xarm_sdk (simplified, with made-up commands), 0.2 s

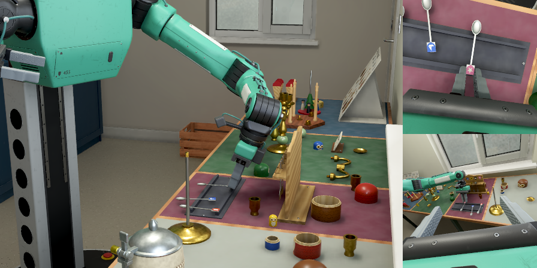R 370 -326 364, 62 76 -23, 75 -65 -12, 110. L 573 100 35, -31 -15 -94, -43 91 0, 15. Camera 1446 -1033 566, -63 73 -27, 76 65 -1
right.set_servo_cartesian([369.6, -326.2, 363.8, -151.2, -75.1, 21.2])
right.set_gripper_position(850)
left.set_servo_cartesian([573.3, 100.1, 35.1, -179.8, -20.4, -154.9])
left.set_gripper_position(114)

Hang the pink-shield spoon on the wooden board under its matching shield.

right.set_servo_cartesian([369.2, -326.2, 364.1, -151.4, -75.1, 21.4])
left.set_servo_cartesian([581.7, 100.2, 57.6, -180.1, -13.1, -155.3])
left.set_gripper_position(74)
